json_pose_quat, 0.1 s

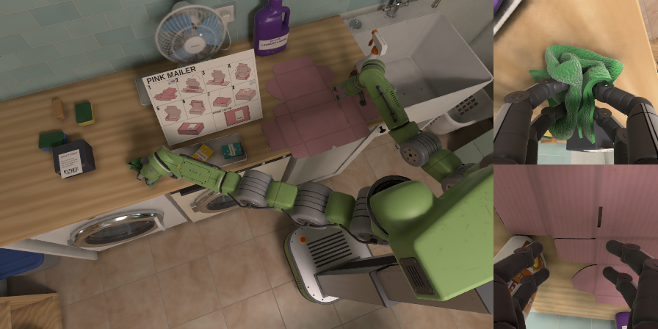R 625 -135 962, 34 -12 -93, 4 99 -11, 73, tips 19 -46 147, 18 43 147, -18 42 147, -18 -42 147. L 558 759 942, 33 39 -86, -77 64 0, 16, tips 18 18 147, 18 -14 146, -18 -15 147, -18 17 147. Base. Camera 64 549 2021, 34 -14 -93, -34 -94 2
{"right": {"position": [0.625, -0.135, 0.962], "rotation": [0.174, 0.010, 0.983, -0.060], "gripper": 0.073, "thumb": [0.019, -0.046, 0.147], "index": [0.018, 0.043, 0.147], "middle": [-0.018, 0.042, 0.147], "ring": [-0.018, -0.042, 0.147]}, "left": {"position": [0.558, 0.759, 0.942], "rotation": [0.241, -0.408, 0.873, 0.112], "gripper": 0.016, "thumb": [0.018, 0.018, 0.147], "index": [0.018, -0.014, 0.146], "middle": [-0.018, -0.015, 0.147], "ring": [-0.018, 0.017, 0.147]}, "base": [0.000, 0.000, 0.000]}

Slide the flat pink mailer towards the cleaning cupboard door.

{"right": {"position": [0.635, -0.150, 0.965], "rotation": [0.175, 0.011, 0.982, -0.070], "gripper": 0.065, "thumb": [0.019, -0.042, 0.147], "index": [0.018, 0.038, 0.147], "middle": [-0.018, 0.037, 0.147], "ring": [-0.018, -0.037, 0.147]}, "left": {"position": [0.557, 0.759, 0.939], "rotation": [0.240, -0.409, 0.873, 0.112], "gripper": 0.013, "thumb": [0.018, 0.016, 0.146], "index": [0.018, -0.012, 0.146], "middle": [-0.018, -0.011, 0.146], "ring": [-0.018, 0.013, 0.146]}}
